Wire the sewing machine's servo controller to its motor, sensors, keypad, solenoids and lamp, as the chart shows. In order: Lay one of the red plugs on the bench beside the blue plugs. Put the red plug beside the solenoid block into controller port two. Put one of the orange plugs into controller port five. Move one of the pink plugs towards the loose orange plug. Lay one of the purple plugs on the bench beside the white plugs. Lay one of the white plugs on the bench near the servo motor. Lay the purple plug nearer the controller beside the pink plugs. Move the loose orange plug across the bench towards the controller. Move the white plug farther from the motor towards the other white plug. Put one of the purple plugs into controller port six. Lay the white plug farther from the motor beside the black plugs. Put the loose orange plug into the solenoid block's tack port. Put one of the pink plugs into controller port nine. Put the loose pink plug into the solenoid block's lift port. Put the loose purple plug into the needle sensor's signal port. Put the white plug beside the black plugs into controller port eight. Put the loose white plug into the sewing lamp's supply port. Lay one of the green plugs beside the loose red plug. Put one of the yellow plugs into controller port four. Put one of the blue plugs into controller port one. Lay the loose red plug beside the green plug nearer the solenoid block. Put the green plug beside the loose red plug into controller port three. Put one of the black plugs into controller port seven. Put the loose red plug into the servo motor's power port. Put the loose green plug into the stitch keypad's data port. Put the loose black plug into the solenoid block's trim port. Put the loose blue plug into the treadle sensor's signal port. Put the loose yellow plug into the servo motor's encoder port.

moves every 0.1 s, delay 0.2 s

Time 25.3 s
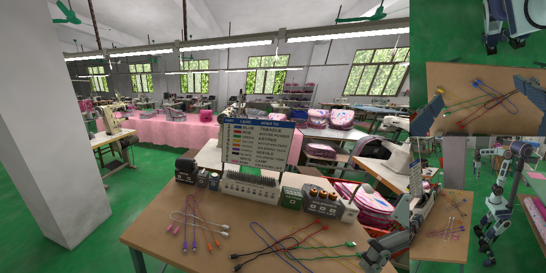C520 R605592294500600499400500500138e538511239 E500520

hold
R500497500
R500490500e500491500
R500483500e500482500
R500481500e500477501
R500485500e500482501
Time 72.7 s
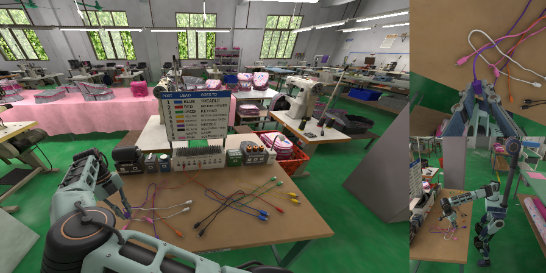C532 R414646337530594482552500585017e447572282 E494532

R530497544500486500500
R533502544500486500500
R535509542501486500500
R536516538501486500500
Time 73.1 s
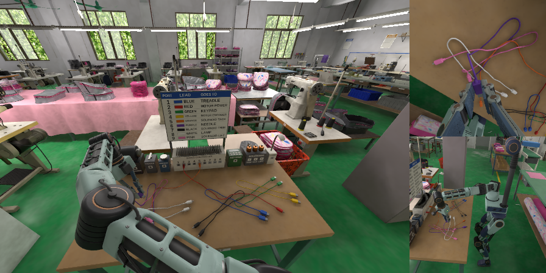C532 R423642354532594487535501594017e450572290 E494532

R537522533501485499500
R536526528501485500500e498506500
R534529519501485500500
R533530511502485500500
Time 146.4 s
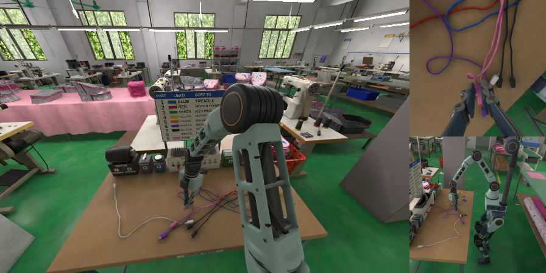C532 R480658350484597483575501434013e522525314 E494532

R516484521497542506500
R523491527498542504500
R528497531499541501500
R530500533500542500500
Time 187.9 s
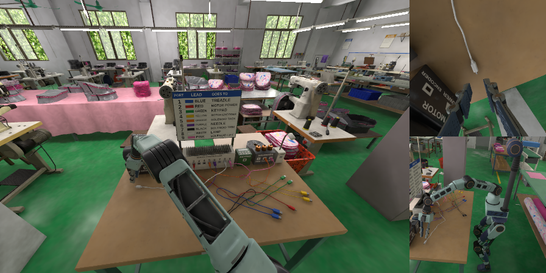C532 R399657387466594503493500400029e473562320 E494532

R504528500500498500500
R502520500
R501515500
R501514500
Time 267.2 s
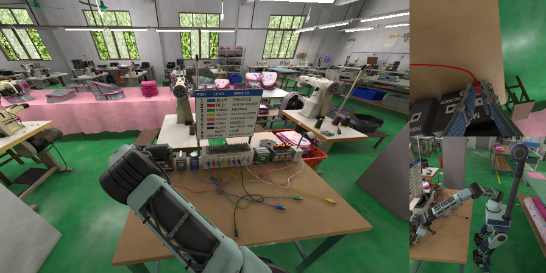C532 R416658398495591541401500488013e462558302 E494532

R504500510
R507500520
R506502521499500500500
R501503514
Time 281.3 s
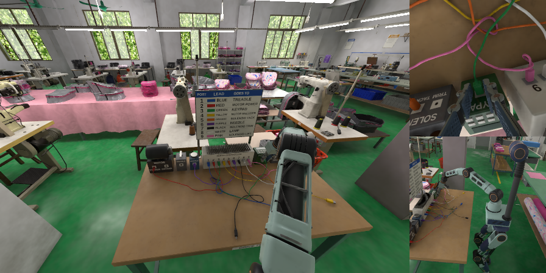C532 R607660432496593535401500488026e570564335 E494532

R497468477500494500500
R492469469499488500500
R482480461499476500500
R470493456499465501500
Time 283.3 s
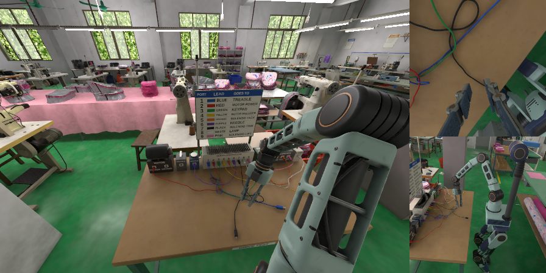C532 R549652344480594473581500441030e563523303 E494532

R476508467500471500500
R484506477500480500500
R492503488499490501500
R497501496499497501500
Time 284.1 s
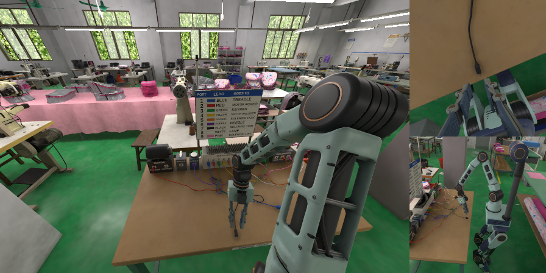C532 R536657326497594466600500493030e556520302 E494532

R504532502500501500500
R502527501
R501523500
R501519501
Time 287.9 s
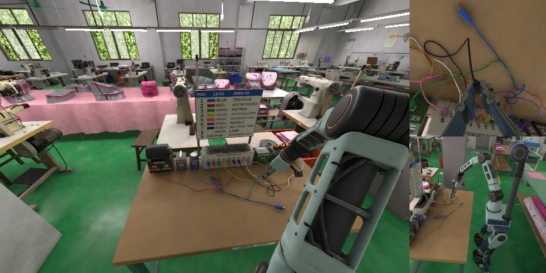C532 R582643380476594524428499431013e567524302 E494532

R530496534501530498500
R520497523500521499500
R510499512500511499500
hold
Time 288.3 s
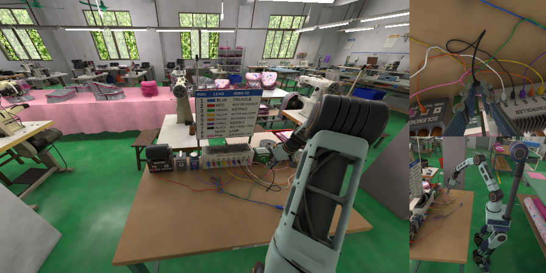C532 R598641398492594533402499478013e565529311 E494532

R500500500
hold
B500499500
B500496500
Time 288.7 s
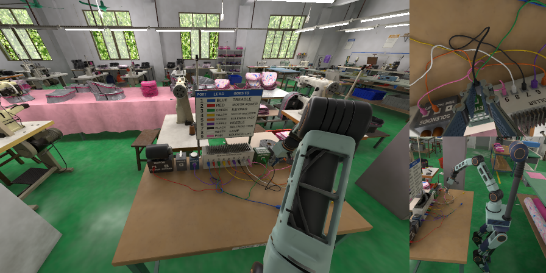C532 R601640401496594534401500488013e563530313 E494532

B500490500
B500483500
B500477500
B500472500
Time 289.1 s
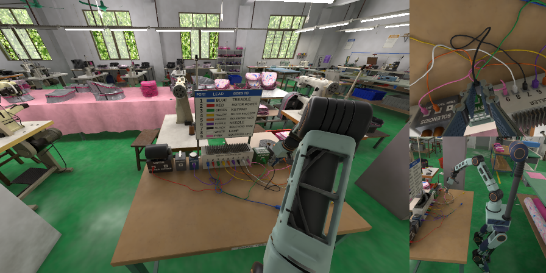C532 R601640401496594534401500488013e565530314 E494532

B501469499
B501467499
B500467500
B500467500
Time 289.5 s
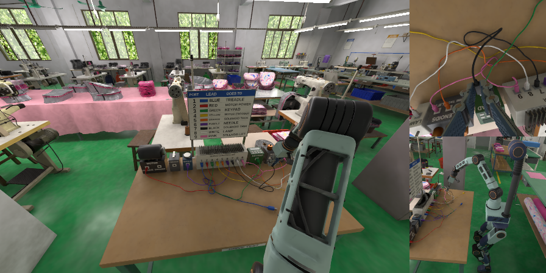C532 R601640401496594533401500488013e563530313 E494532

B500471500
B500475500
B500481500
B500488500
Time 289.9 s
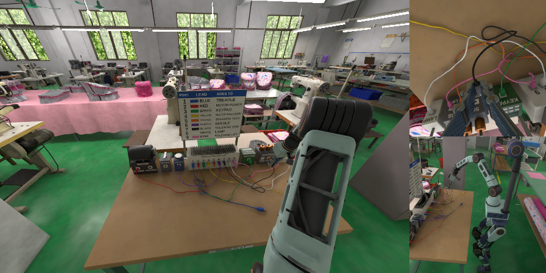C532 R600641401496594533401500487013e565530313 E494532

B500494500
hold
hold
R498507509
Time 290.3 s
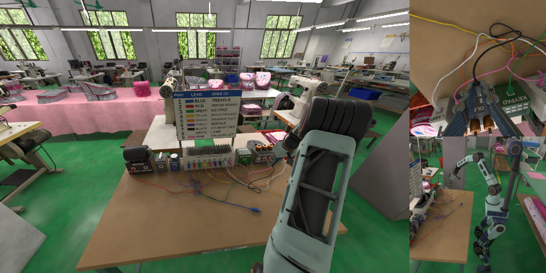C532 R600641401496594533401500487013e563530313 E494532

R497514519
R496523528
R496526532
R496525530
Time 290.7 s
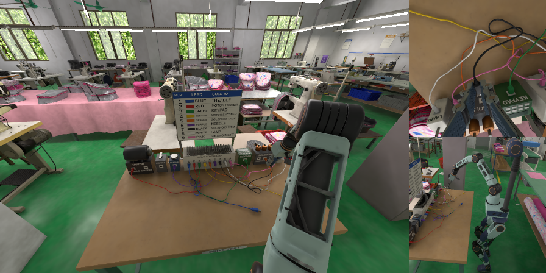C532 R600644405496594533401500487013e564534317 E494532

R497521524
R498518518
R499515513
R500508507
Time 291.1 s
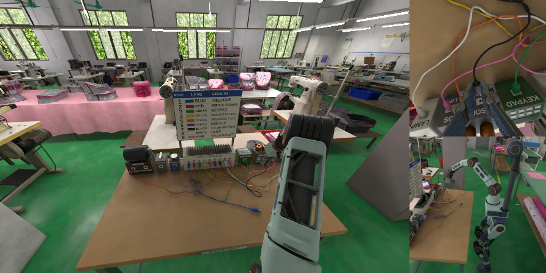C532 R598654417496594533401500487013e565545327 E494532

hold
hold
hold
R503502510
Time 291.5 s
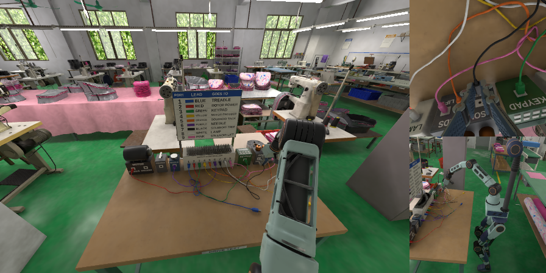C532 R598658421496594533401500487013e565550330 E494532

R505503519
R503506519500500500500
R500505514
R499503510
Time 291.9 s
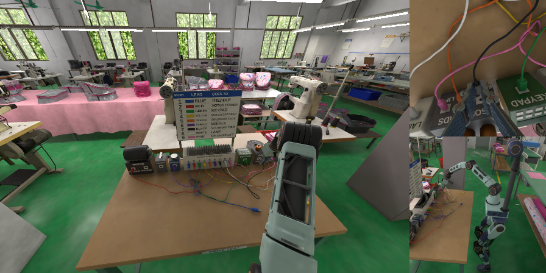C532 R599659425496594533401500487013e566554332 E494532

R500502509
R499501509
R497500511501500500500
R497500513
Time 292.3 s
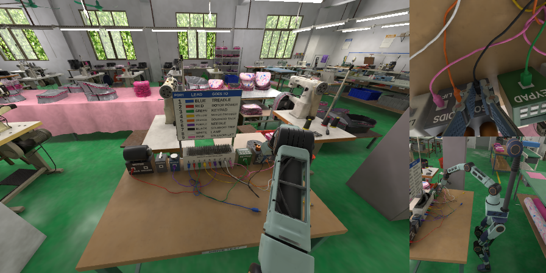C532 R599660430496594533401500488013e566559335 E494532

R498500514
R498501512
hold
hold
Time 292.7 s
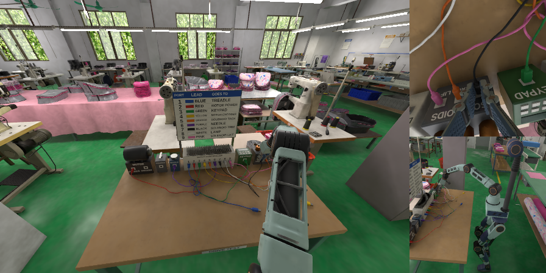C532 R599660432496595532401500488013e565563337 E494532

R499500503
R500500498
R500500497
hold
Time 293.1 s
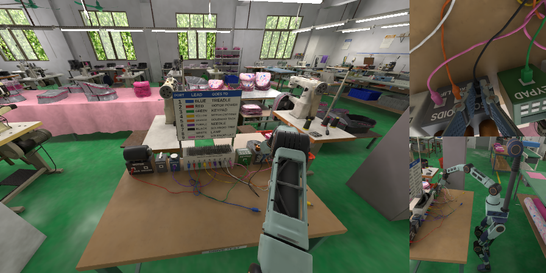C532 R599660432496594533401500488013e565562336 E494532

hold
R500499498499500500510
R500499498499500500508
hold
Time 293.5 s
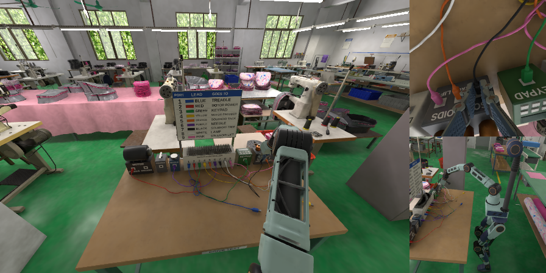C532 R599660431496594534401500488013e565560335 E494532

hold
R500498499
R501487493
R501474484500501500513
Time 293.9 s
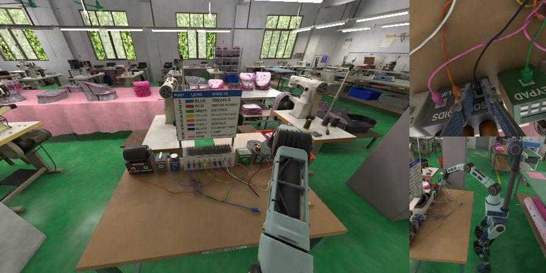C532 R599660431496594534401500488021e565560335 E494532

R498467473500507500500
R492470463500516500500
R482483454499528500500
R475497448499538501500
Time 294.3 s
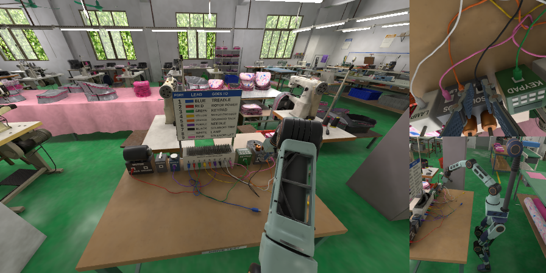C532 R598649422499594534400501496021e563549330 E494532

R473504446499542500500
R474504445499543500500
R472503444499544500500
R472504444499544500500
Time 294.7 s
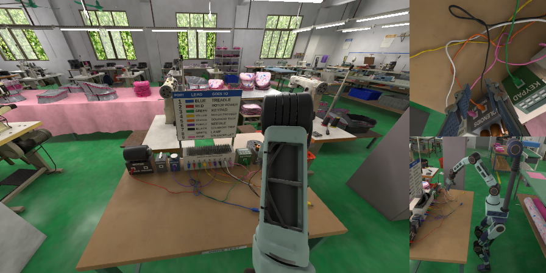C532 R588648400517594531413500549034e544530320 E494532

R472506444498544500500e429505493
R473509445498544500500
R472513446499544499500
R474515448499541499500
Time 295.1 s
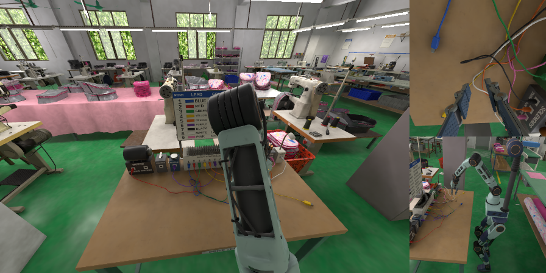C532 R576650375530594514460499592034e516526315 E494532

R479514458499533500500
R486511471499524500500
R493506485499513500500
hold
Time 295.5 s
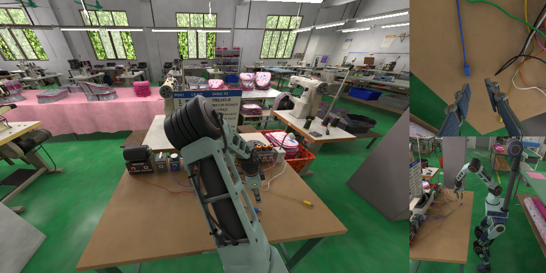C532 R566655355534594496514499599034e495532312 E494532

R500500500
R500500501499500500500
hold
R500500500
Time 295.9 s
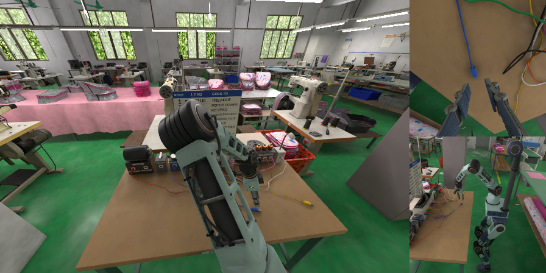C532 R565656353533594493521500598034e492534312 E494532

R500501499
R502509494
R504517489
R505521487500501500500
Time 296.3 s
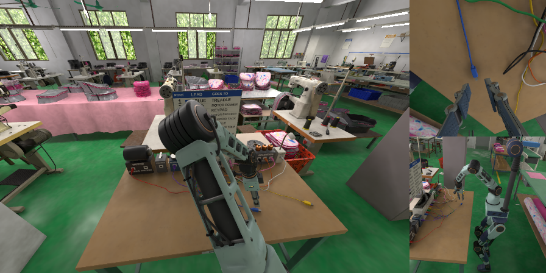C532 R565658352533594493521500598034e492534313 E494532

R504520488
R503516492
R502512496
R500511499
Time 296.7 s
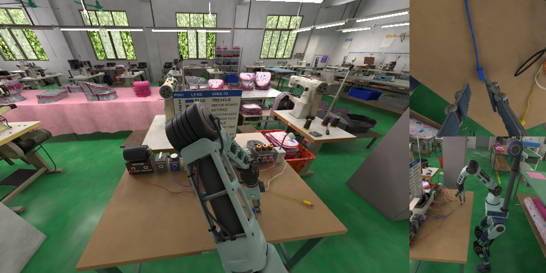C532 R567666347533594492522500598034e494536316 E494532

R500510500
hold
R499503500
hold
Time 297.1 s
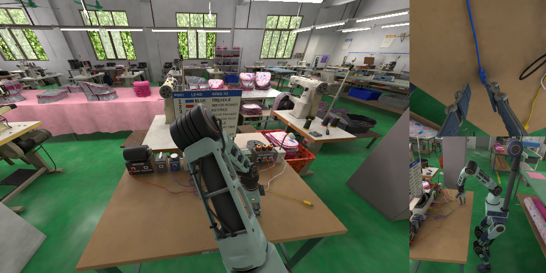C532 R567669347534594493522500598034e496538319 E494532

hold
R500502502
R500501504
R501501506
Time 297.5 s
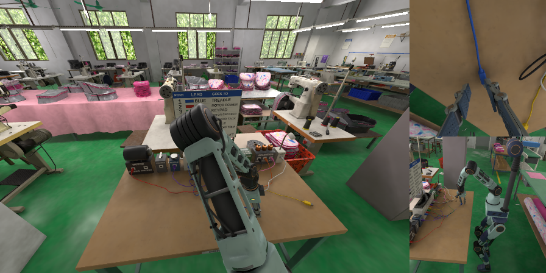C532 R567670347534594493522499598034e496538319 E494532

R501502507
R501501508
R501498508
R499489509
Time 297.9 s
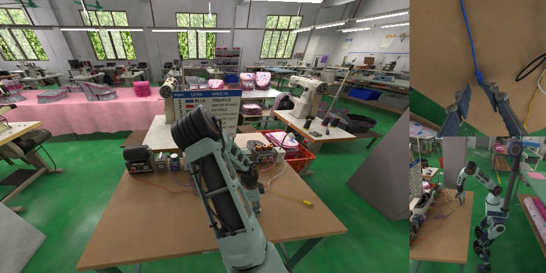C532 R568670350533594493522500598032e496540321 E494532

R498478509
R496474509
R497477507
R498487504
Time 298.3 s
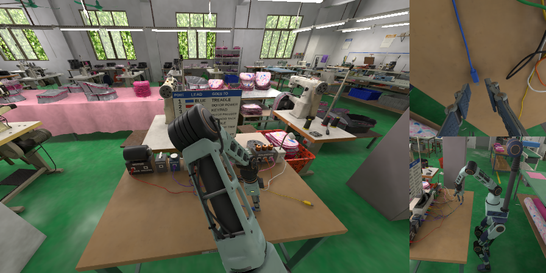C532 R567663354533594493522500598034e495538319 E494532

R500496501
hold
hold
R501510490500499500500
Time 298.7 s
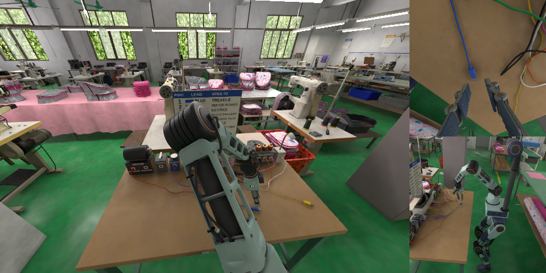C532 R566659355533594492522500598034e493536316 E494532

R502519481
R502521482500499500500
R501517490
R501515496
